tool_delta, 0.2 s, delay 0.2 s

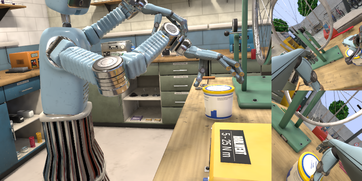R 275 203 898, 4 100 -6, 99 -5 -15, 108, tips 15 16 124, 25 165 123, 6 167 127, -12 166 120, -28 152 106. L 139 32 1109, 0 100 0, -100 0 -3, 108, tips 16 -23 126, 25 -155 127, 6 -155 127, -11 -156 122, -28 -156 103. Camera 331, -2 23 97, 100 9 0

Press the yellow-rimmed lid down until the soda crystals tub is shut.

R500501499500501500482t501526503i500478504m500476500r501478503l500489500 L500500500
